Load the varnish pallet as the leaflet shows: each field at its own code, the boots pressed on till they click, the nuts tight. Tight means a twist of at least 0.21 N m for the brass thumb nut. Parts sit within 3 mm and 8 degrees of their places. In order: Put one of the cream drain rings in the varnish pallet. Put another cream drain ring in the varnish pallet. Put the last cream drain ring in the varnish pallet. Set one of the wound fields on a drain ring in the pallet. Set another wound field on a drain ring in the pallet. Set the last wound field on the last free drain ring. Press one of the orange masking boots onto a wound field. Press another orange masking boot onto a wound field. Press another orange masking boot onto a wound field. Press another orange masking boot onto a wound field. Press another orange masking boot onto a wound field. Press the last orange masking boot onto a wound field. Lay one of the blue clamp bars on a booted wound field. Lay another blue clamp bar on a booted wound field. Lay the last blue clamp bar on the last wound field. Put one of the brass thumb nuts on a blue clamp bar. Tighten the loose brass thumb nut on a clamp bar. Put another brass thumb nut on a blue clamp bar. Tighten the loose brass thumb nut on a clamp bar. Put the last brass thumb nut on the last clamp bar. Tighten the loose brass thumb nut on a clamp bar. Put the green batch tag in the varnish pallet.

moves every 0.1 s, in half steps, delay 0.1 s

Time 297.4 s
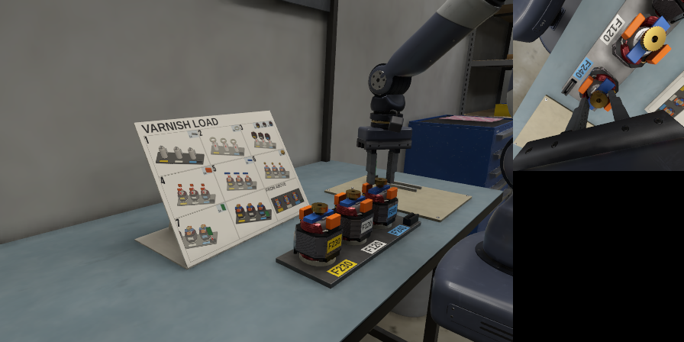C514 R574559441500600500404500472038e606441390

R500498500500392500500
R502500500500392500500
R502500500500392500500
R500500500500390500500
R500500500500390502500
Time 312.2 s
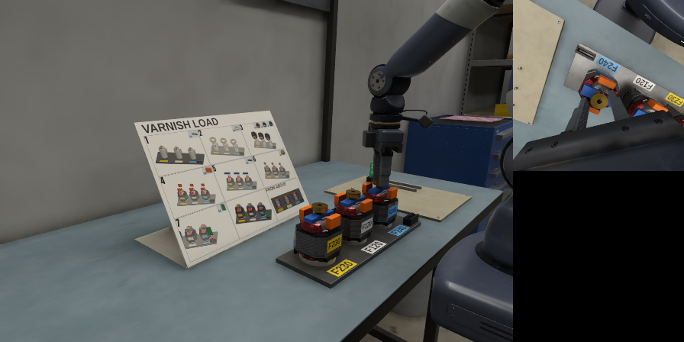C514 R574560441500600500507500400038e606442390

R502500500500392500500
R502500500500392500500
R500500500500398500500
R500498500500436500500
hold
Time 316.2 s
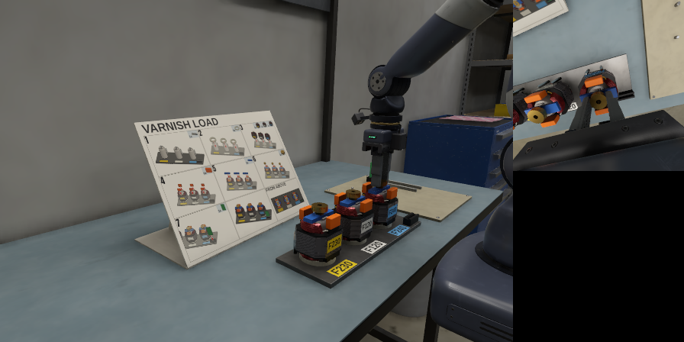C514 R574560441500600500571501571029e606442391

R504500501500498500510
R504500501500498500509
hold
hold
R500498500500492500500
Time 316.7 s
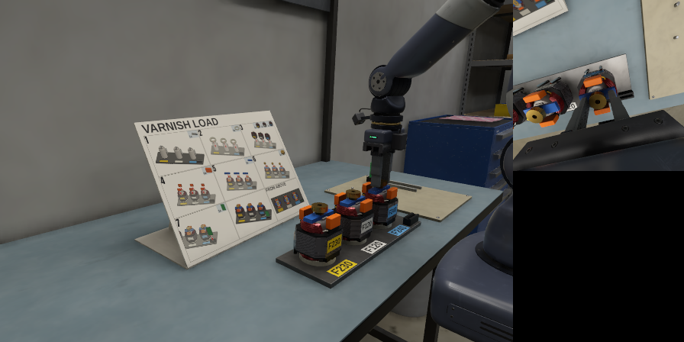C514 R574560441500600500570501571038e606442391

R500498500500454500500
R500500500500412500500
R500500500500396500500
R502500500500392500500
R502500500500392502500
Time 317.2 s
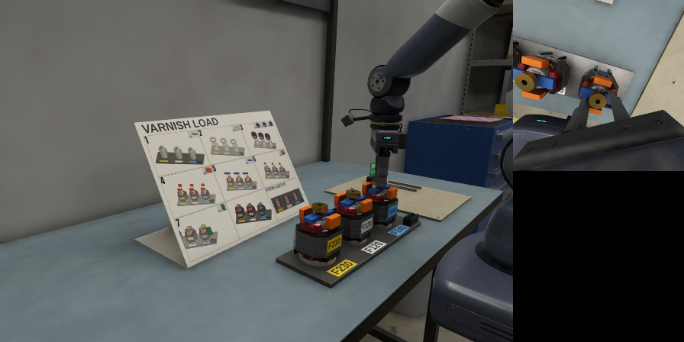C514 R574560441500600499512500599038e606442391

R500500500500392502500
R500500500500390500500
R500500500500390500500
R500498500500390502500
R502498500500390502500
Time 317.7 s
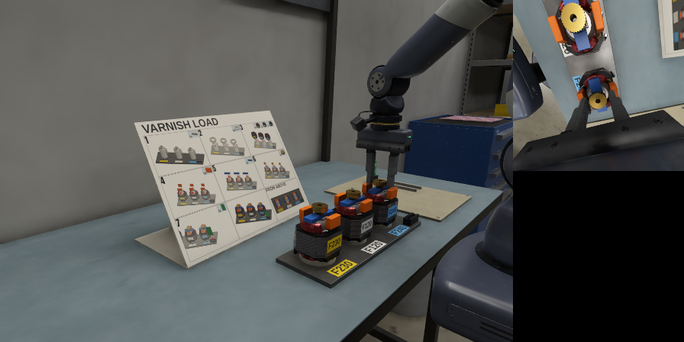C514 R574560441500600500420501561038e606442391

R502500500500392500500
R502500500500390500500
R500500500500390500500
R500500500500392502500
R500500500500392502500
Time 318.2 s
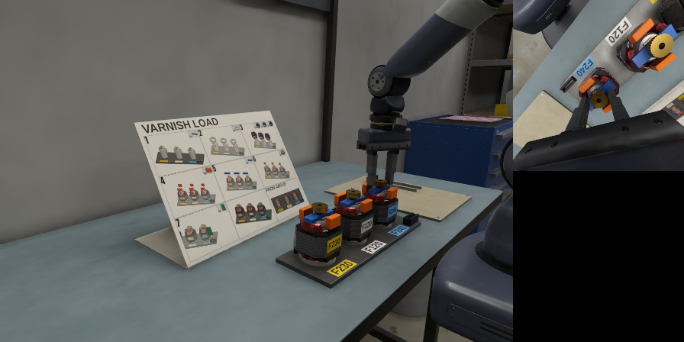C514 R574560441500600500407500462038e606442391

R502500500500390500500
R502498500500390500500
R500498500500392500500
R500500500500390500500
R500500500500390502500
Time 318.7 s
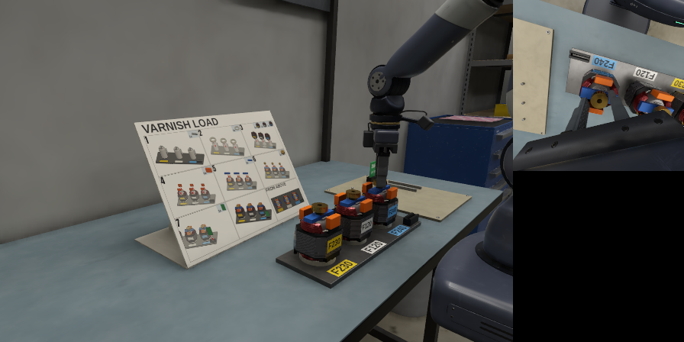C514 R574560441500600500486500401038e606442391

R502500500500392502500
R502500500502398500500
R500500500502438500500
R500498498500478500500
hold
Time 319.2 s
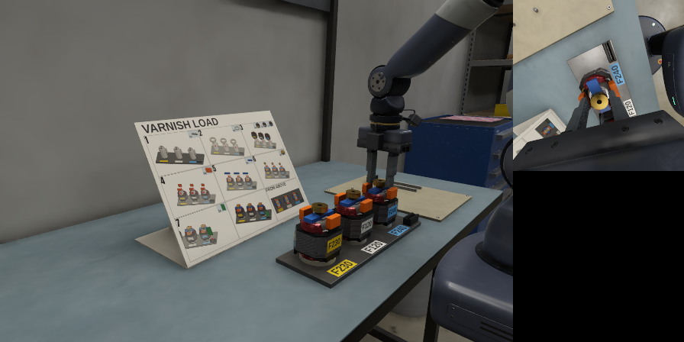C514 R574560441500600500561500421038e606442391

R502500500500500500482
hold
hold
hold
R500500500500508500500
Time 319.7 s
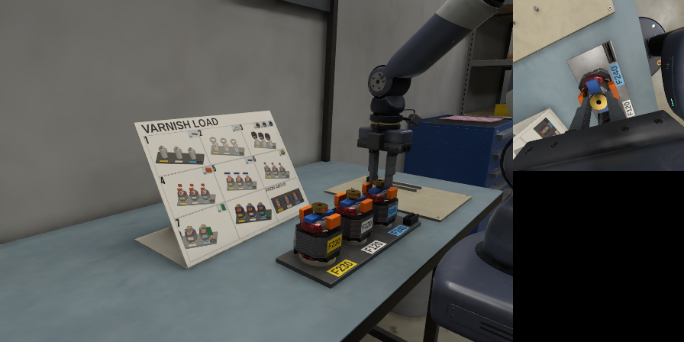C514 R574560441500600500562500421029e606442391

R500500500500546500500
R500500500500586500500
R500500502500604500500
R500500502500608500500
R500500502500606500500
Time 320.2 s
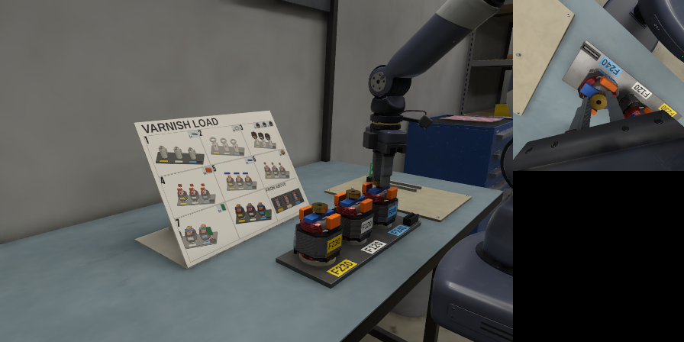C514 R574560441500600500512500401029e606442391

R500500502500606500500
R499500504500608500500
R499500504500606500500
R499500504500606500500
R499500504500608500500
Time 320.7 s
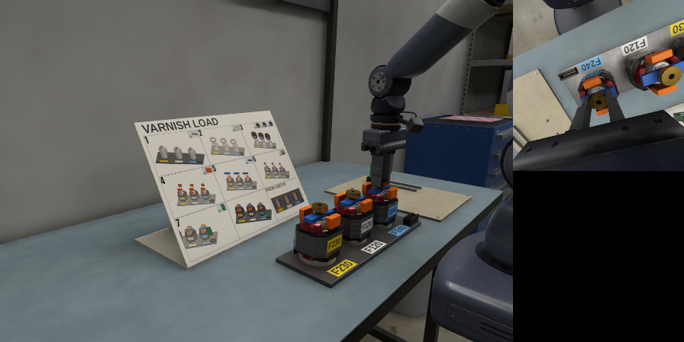C514 R574560440500600500417500445029e606442391

R502500502500608498500
R502500500500608500500
R502500500500608500500
R502498500500610498500
R502498500500608500500
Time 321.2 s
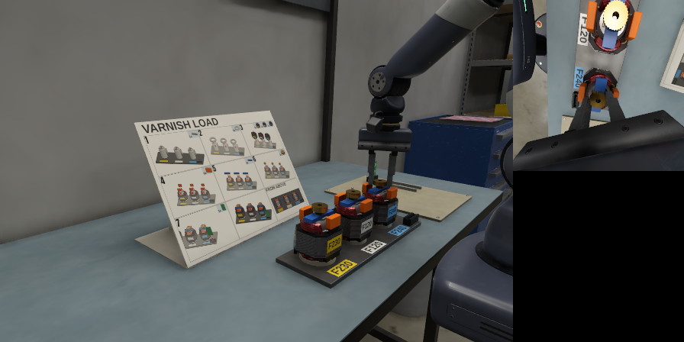C514 R574560441500600500409500541029e606442391

R500498500500608500500
R500500500500610498500
R500500500500610500500
R500500502500610500500
R500500502500608500500
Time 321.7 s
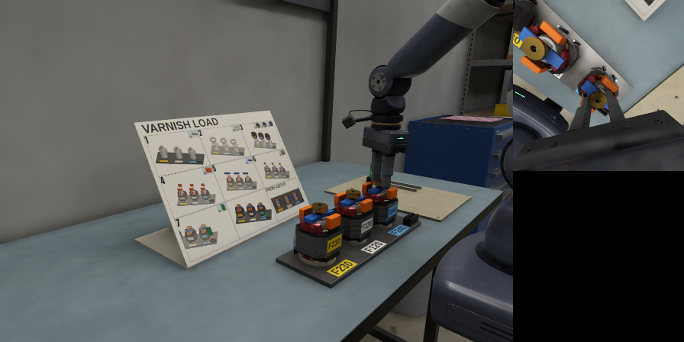C514 R574560441500600499487501599030e606442390

R500500502500596500500
R500498502500582500500
R499498504500558500500
R499500504500534500500
R502500502500520500500
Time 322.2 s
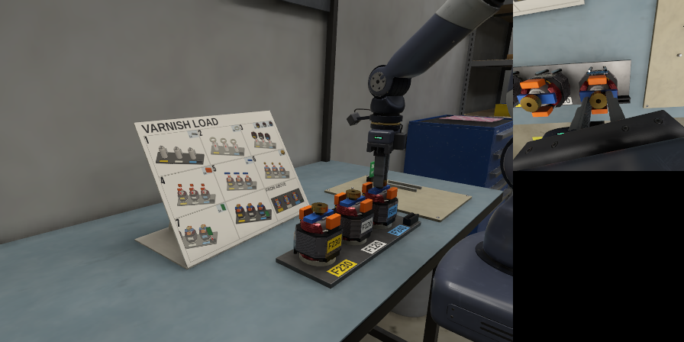C514 R574560441500600499556501583029e606442391

hold
R502500502502504500500
hold
hold
R502500502500500500513
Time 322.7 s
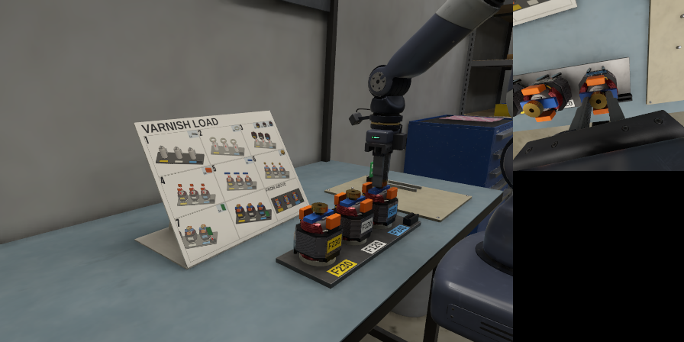C514 R574560441500600500562500579029e606442391

hold
hold
hold
R502496500
R503480505500496500500
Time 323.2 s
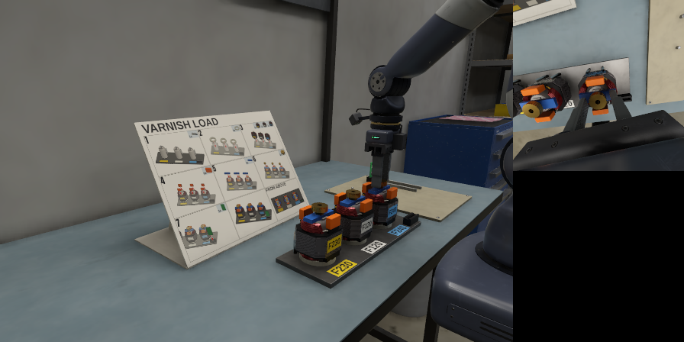C514 R574560441500600500562500579042e606442391

R506466513500490500500
R512470540500480500500
R520484568500468500485
R526496585500462500500
R529504589500462500500
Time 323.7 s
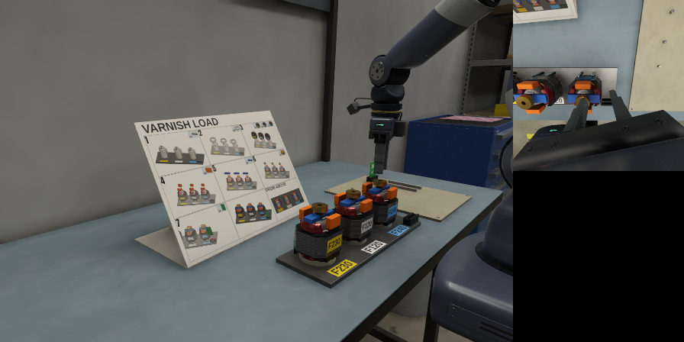C514 R578554452500600499546501589037e607442392

R529508591500464500500
R529510593502464500500
R529510591502462500500
R529510591502462498500
R529512593502462498500
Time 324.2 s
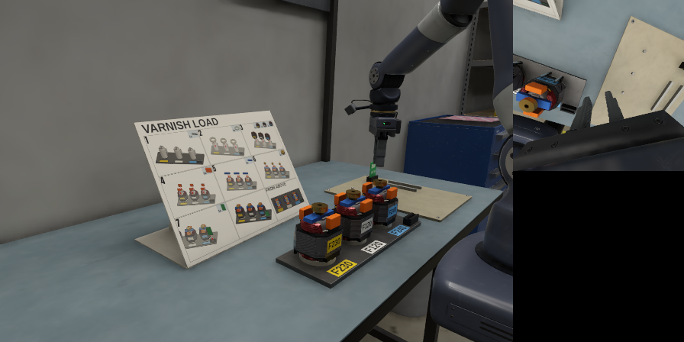C514 R585557477500600499511501599027e605447410

R529512593500464500500
R529510593500464500500
R529510593502462500500
R529512591502462500500
R529512589502462500500
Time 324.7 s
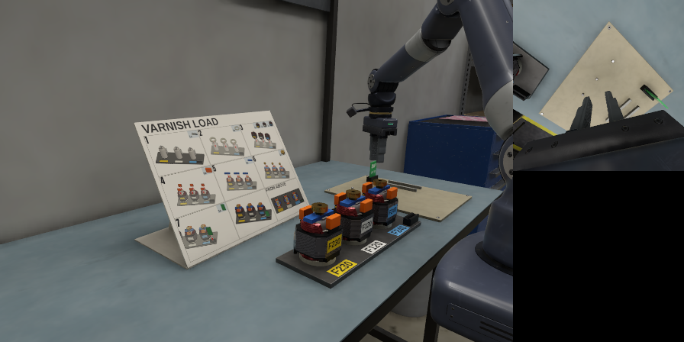C514 R593560503500600499476501597027e606458429

R529510593502462500500
R529510591500464500500
R529512589500464500500
R526510583502466500500
R518506559502476500500
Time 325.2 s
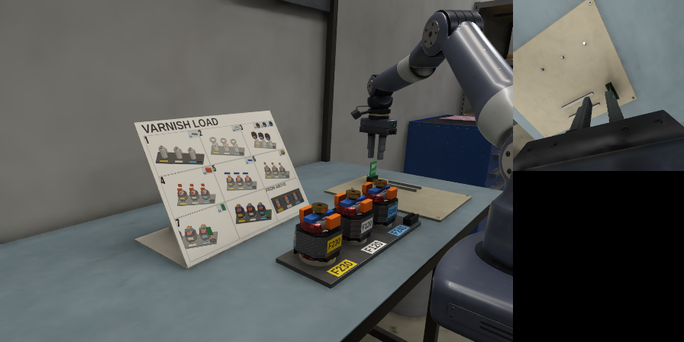C514 R601563528500600499444501583027e608476447

R511502536502486500500
R508500517502492500500
R503500507
R500498502
hold
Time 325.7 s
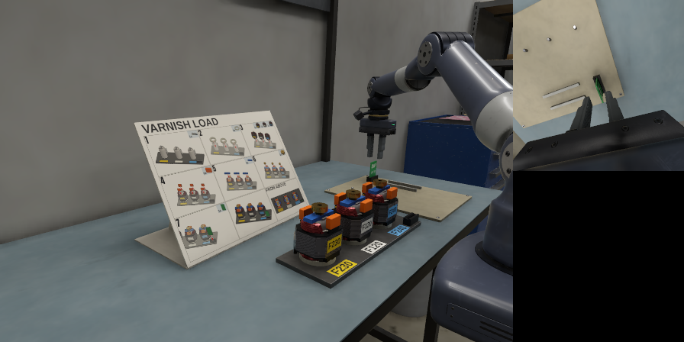C514 R604564536500600499435500576027e609486454

R500498498
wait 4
R501496496
hold
hold
hold
R500512498500496500500
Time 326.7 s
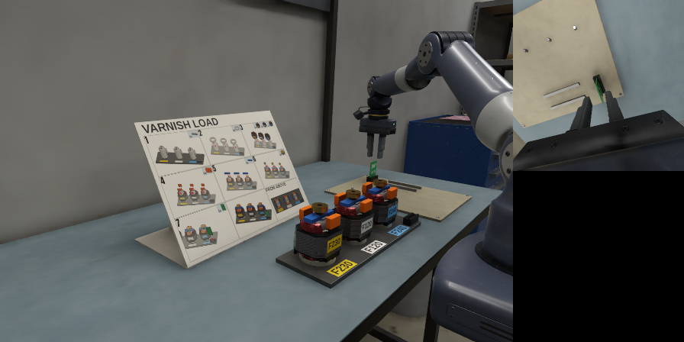C514 R603564536500600500436500576027e609486454

R498526498500492500500
R498536498500490500500
R498538498500490500500
R500532498
R500520498
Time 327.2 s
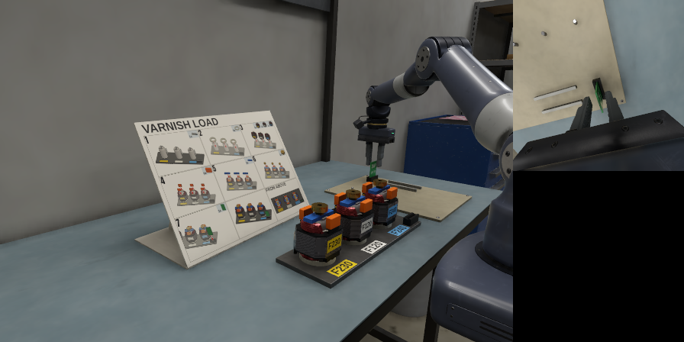C514 R603572536500600499430501572027e609488456

R500510498
hold
hold
R500498498500500500473
hold
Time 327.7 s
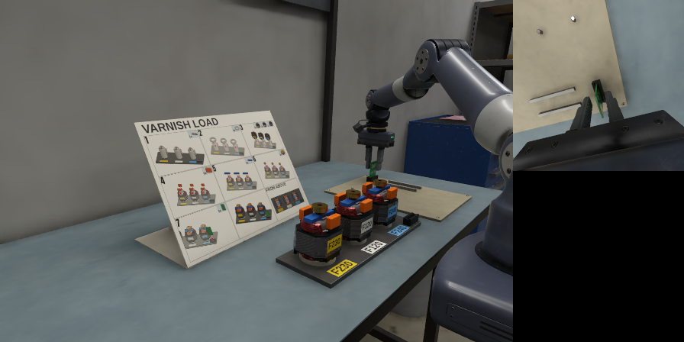C514 R603575536500600499430501572027e609489456

hold
hold
hold
hold
hold
